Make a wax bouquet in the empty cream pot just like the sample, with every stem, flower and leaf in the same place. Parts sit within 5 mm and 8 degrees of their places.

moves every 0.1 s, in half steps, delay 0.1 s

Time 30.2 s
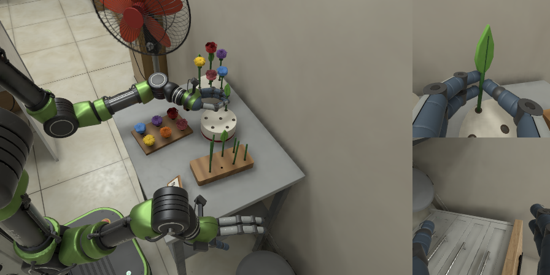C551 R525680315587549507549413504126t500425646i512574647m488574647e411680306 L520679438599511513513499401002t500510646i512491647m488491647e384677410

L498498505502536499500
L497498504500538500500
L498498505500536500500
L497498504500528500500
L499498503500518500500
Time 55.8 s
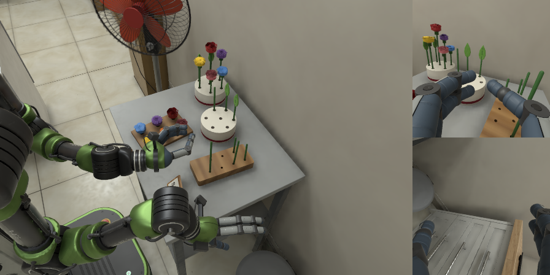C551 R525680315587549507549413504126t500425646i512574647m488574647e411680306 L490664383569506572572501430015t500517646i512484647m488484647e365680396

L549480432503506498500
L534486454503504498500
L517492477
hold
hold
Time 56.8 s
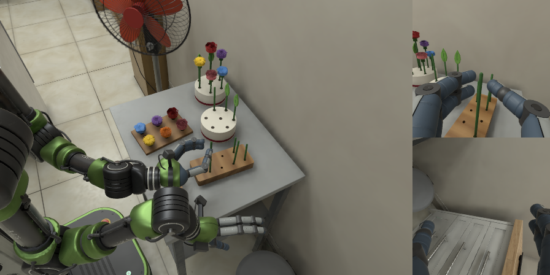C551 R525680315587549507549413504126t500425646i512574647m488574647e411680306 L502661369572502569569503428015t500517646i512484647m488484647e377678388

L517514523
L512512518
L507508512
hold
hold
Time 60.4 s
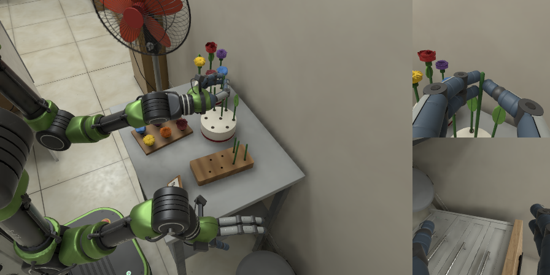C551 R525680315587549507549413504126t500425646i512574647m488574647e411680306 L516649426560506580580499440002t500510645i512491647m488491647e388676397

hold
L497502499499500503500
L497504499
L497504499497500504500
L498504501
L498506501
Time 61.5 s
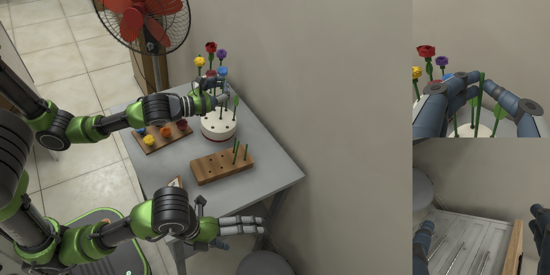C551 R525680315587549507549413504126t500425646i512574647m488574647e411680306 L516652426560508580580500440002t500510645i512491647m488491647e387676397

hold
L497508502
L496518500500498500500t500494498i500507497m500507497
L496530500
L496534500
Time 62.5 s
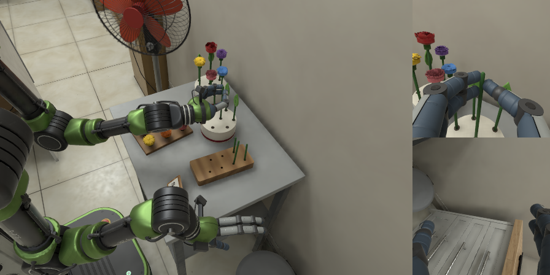C551 R525680315587549507549413504126t500425646i512574647m488574647e411680306 L516660426559508580581500441002t500510646i512492647m488492647e385677397

hold
L497498499t500497499i500503499m500503499
L495498496t500501500i500501500m500501500
L488494486t500502500i500498500m500498500
L478490473t500503500i500497500m500497500
L473488456500502500500t500503500i500496500m500496500
L475492438500504500500t500505500i500493500m500493500
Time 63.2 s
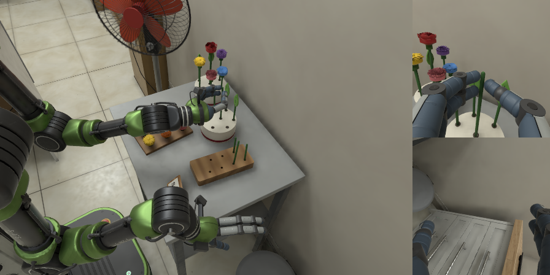C551 R525680315587549507549413504126t500425646i512574647m488574647e411680306 L514659423559508580581501441007t500513646i512490647m488489647e384677397

L485500415501508502500i500495500m500495500
L497510396501510502500
L508518383501512502500
L515524379501512502500
L520528379501514502500
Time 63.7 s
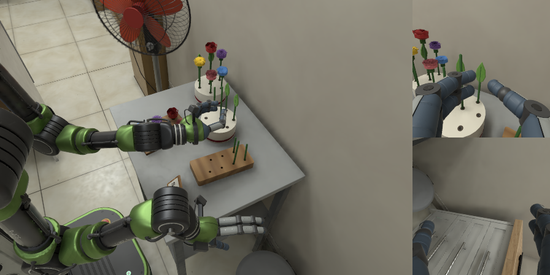C551 R525680315587549507549413504126t500425646i512574647m488574647e411680306 L513661401565508576576502435016t500518646i512484647m488484647e383677392

L521532381501514502500
L524534391500514500500
L525534406500514500500m500500499
L525530438
L521526468501506502500
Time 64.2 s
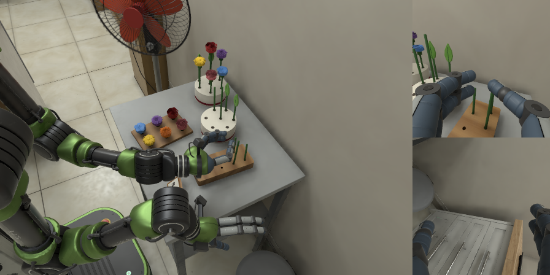C551 R525680315587549507549413504126t500425646i512574647m488574647e411680306 L518668380571508570570503429016t500518646i512484647m488484647e387676387

L512516489
L505508497500502500500
hold
hold
hold
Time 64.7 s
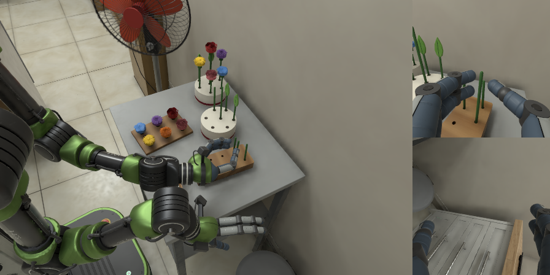C551 R525680315587549507549413504126t500425646i512574647m488574647e411680306 L521671377572508569569503427016t500518646i512484647m488484646e390675386

L504502507
L510506513
L515512519
L519514522
L519512522
L517510518
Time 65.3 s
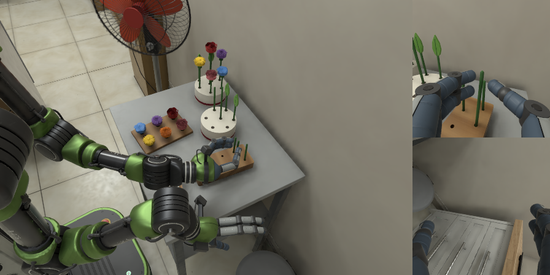C551 R525680315587549507549413504126t500425646i512574647m488574647e411680306 L524673380572508569569503427016t500518646i512484647m488484646e391674386

L510506513
L504502507
hold
hold
hold
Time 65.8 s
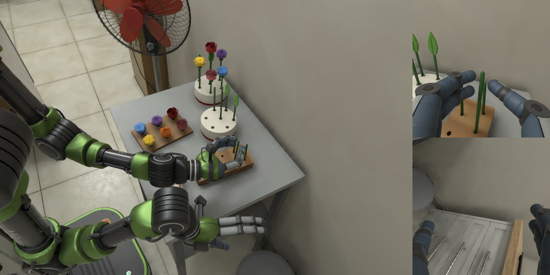C551 R525680315587549507549413504126t500425646i512574647m488574647e411680306 L526674382572508569569503427016t500518646i512484647m488484646e393674387

Lt500494499i500506499m500504500
hold
Lt500494500i500506500
Lt500495500i500505500m500504500
Lt500496500i500505500m500504500
Lt500499500i500501500m500504501
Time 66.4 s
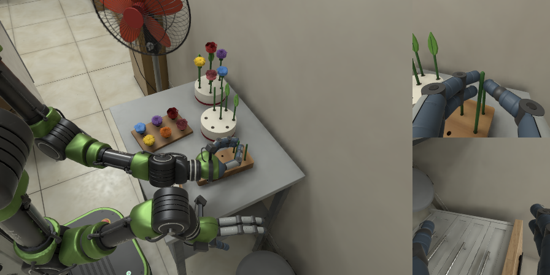C551 R525680315587549507549413504126t500425646i512574647m488574647e411680306 L526674382572508569569503427004t500511646i512490647m488489646e393674387

Lm500505500
Lt500497499i500503499m500501500
Lt500493497i500506498m500502498
Lt500491496i500507497m500503497
Lt500492497m500504498
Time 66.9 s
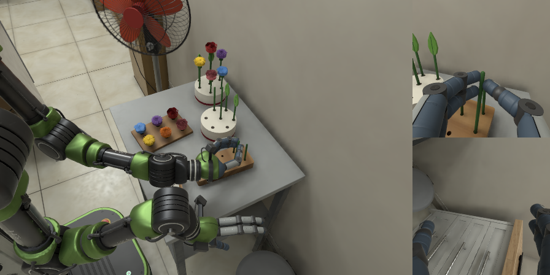C551 R525680315587549507549413504126t500425646i512574647m488574647e411680306 L526674382572508569569503427002t500510645i512491647m488490646e393674387

Lm500505498
hold
hold
L497482499
L497466499
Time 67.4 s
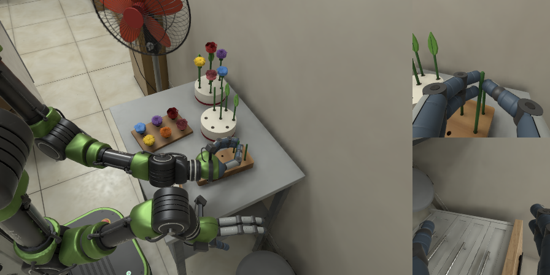C551 R525680315587549507549413504126t500425646i512574647m488574647e411680306 L526674382572508569569503427002t500510645i512491647m488491646e393674387

L497452499500502500500
L493448504
L478450519500508500500
L461452537499514498500
L452458566499520498500
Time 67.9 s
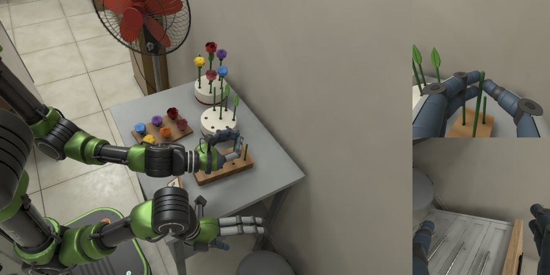C551 R525680315587549507549413504126t500425646i512574647m488574647e411680306 L525665383574509567567503426002t500510645i512491647m488490646e392674387

L455462591498522497500
L469468609498522497500
L484474616500522496500
L500482612500520496500
L511490602500518496500
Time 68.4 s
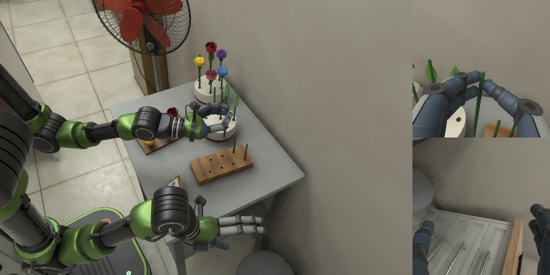C551 R525680315587549507549413504126t500425646i512574647m488574647e411680306 L518658404584508554554502416002t500510645i512491647m488490646e380678396

L514498575498514497500
L511508549
hold
hold
L498500501
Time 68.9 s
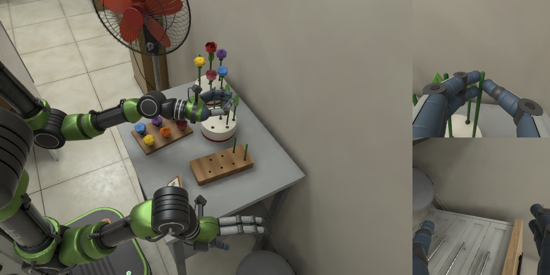C551 R525680315587549507549413504126t500425646i512574647m488574647e411680306 L521659416588507547548500412002t500510645i512491647m488490646e380678400

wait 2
L497506499497500499500
L497510499496500497500
L497514499496500497500
L499512498
L499510498
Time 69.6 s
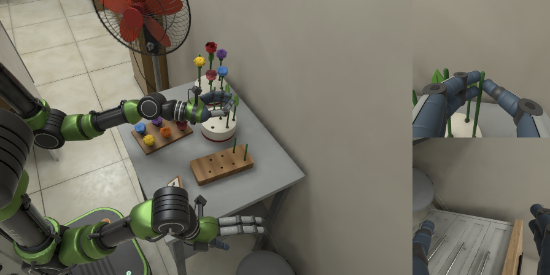C551 R525680315587549507549413504126t500425646i512574647m488574647e411680306 L521660416588507547548498412002t500510645i512491647m488490646e380678400

L497508499
hold
L498502501
hold
hold
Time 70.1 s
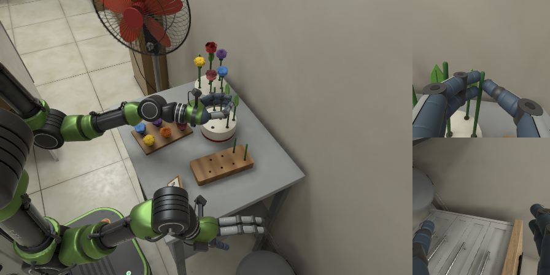C551 R525680315587549507549413504126t500425646i512574647m488574647e411680306 L521662416588507547548498412002t500510645i512491647m488490646e379678400

hold
L497506499
L496514500499502498500
L496526500
L496532500
L497532499
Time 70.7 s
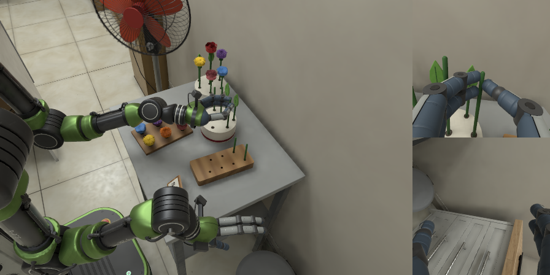C551 R525680315587549507549413504126t500425646i512574647m488574647e411680306 L521664416588507547547497412002t500510645i512491647m488490646e379679400

L497526499
L497516499
hold
hold
hold
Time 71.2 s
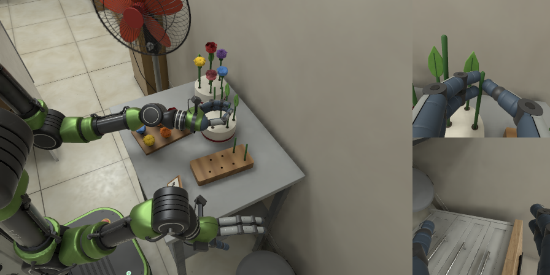C551 R525680315587549507549413504126t500425646i512574647m488574647e411680306 L521670416588507547547497412002t500510645i512491647m488490646e378679400

Lt500495498i500505498m500504498
L495496498t500498499i500502499m500501499
L483492491t500501500i500499500m500499500
L471490484t500502500i500498500m500498500
L466492476501502502500t500503500i500497500m500497500
L467498466501506502500t500506500i500493500m500494500
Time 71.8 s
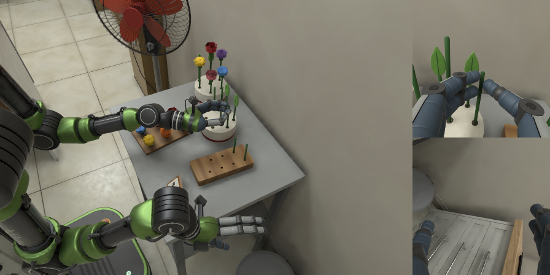C551 R525680315587549507549413504126t500425646i512574647m488574647e411680306 L517669414588507546547497412006t500512645i512489647m488489646e374679400

L479514445503516505500i500494500m500496500
L493532426504524507500
L504546413505530509500i500499500
L513552413505532509500
L517544431504526507500
